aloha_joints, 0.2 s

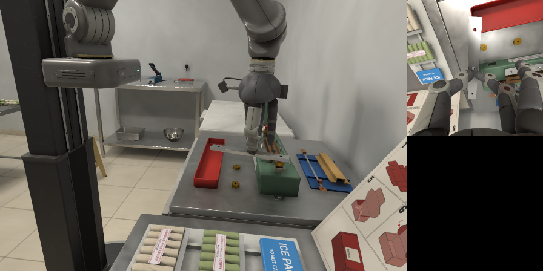R joints 25 39 8 105 -25 42 -93, 566 -182 148, -1 -5 -100, 26 96 -5, 1, tips 0 -15 176, 30 95 177, 0 10 177, -30 94 176. Torso joints 945. Base. Camera 499 -794 366, -9 94 -32, 99 11 3
[0.431, 0.677, 0.143, 1.838, -0.433, 0.740, -1.620, 0.01, 0.000, -0.015, 0.176, 0.030, 0.095, 0.177, 0.000, 0.010, 0.177, -0.030, 0.094, 0.176, 0.945, 0.000, 0.000, 0.000]

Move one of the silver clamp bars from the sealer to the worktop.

[0.536, 0.714, 0.184, 1.865, -0.487, 0.673, -1.837, 0.00, 0.000, 0.021, 0.154, 0.030, 0.095, 0.177, 0.000, -0.038, 0.140, -0.030, 0.094, 0.176, 0.945, 0.000, 0.000, 0.000]
